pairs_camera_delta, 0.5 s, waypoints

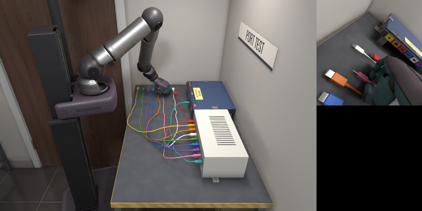R 32 -64 1469, 1 85 53, 100 -1 -2, 7, tips 18 32 106, 18 63 107, 6 44 74, -10 40 66, -22 39 59. Base. Camera 710, -1 -85 -52

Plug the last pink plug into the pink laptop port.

position x=-2 y=-1 z=+0 rotation rx=+0.1 ry=+0.0 rz=+0.1 grip=-6 thumb thumb_x=+0 thumb_y=+4 thumb_z=+0 index index_x=+1 index_y=-4 index_z=+1 middle middle_x=+0 middle_y=+0 middle_z=-1 ring ring_x=+0 ring_y=+0 ring_z=+0 little little_x=+0 little_y=+0 little_z=-1 | base forward=+0 left=+0 turn_left=+0.0
